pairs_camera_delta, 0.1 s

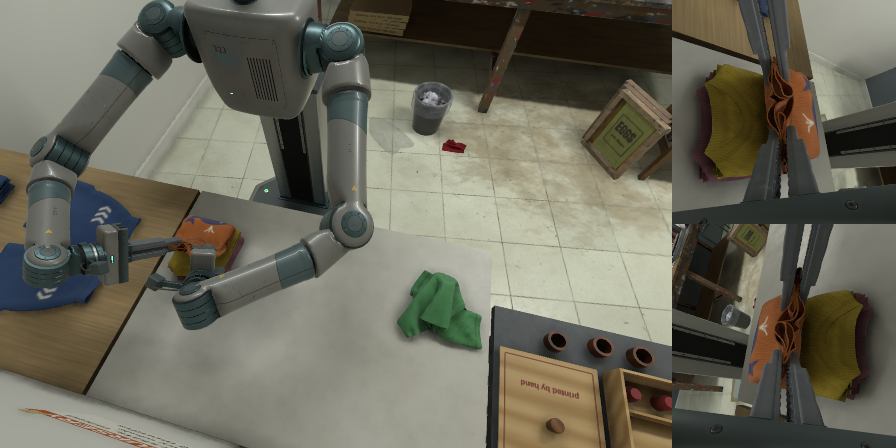R -407 50 891, 64 -12 76, -16 95 28, 7. L -326 68 885, -27 -32 91, 16 -94 -29, 8. Base. Camera 875, -2 -52 -85

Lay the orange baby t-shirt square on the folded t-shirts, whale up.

R: position x=-2 y=+16 z=+3 rotation rx=+1.2 ry=+0.2 rz=-0.2 grip=-2 | L: position x=-2 y=+16 z=+3 rotation rx=+1.1 ry=-0.1 rz=-0.6 grip=-4 | base forward=+0 left=+0 turn_left=+0.0
